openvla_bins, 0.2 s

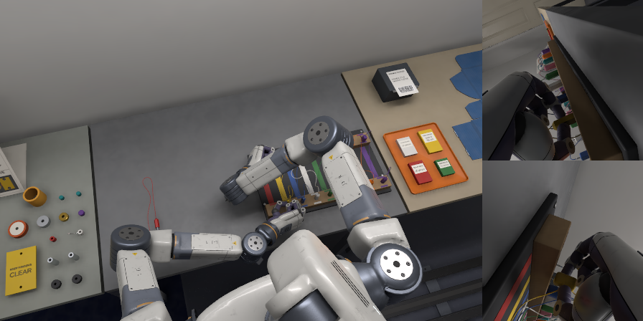R 122 -6 1223, 88 -4 46, -26 -87 42, 2, tips 14 35 105, 18 60 108, 6 45 63, -10 42 56, -22 42 51. L 152 127 1152, 9 -68 72, -100 -8 5, 0, tips 17 -35 107, 18 -57 109, 6 -45 63, -10 -44 56, -22 -42 51. Base. Camera 1936, 0 -45 -89

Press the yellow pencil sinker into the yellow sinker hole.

128 130 130 128 128 128 1 128 128 128 128 128 128 128 128 128 128 128 128 128 128 128 127 129 131 128 128 128 0 128 128 128 128 128 128 128 128 128 128 128 128 128 128 128 128 128 128
